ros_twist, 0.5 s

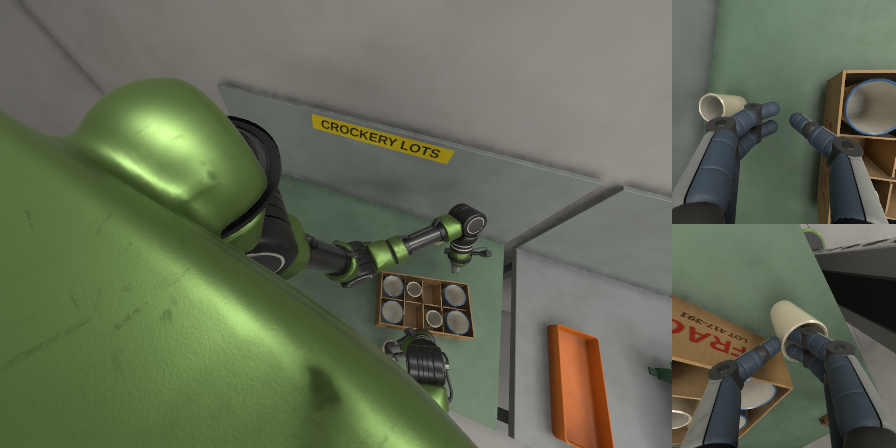R 220 -89 104, -19 17 -97, -96 15 22, 2, tips 0 -10 144, 12 9 147, -12 9 146. L 573 -55 149, 33 -14 -93, -81 -54 -20, 11, tips 0 15 146, 12 -13 146, -12 -14 146. Base. Camera 78 46 921, 33 34 -88, 72 -70 0

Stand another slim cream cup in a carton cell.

right_twist: {linear: {x: 0.133, y: 0.015, z: 0.158}, angular: {x: 0.01, y: 0.05, z: 0.30}}
right_gripper: {position: 0.000}
right_thumb: {thumb_x: 0.000, thumb_y: 0.007, thumb_z: -0.005}
right_index: {index_x: 0.000, index_y: -0.006, index_z: -0.006}
right_middle: {middle_x: 0.000, middle_y: -0.006, middle_z: -0.004}
left_twist: {linear: {x: 0.154, y: 0.096, z: -0.031}, angular: {x: 0.22, y: 0.17, z: 0.90}}
left_gripper: {position: 0.011}
left_thumb: {thumb_x: 0.000, thumb_y: 0.000, thumb_z: 0.000}
left_index: {index_x: 0.000, index_y: 0.000, index_z: 0.000}
left_middle: {middle_x: 0.000, middle_y: 0.000, middle_z: 0.000}
cmd_vel: {linear: {x: 0.000, y: 0.000}, angular: {z: 0.000}}
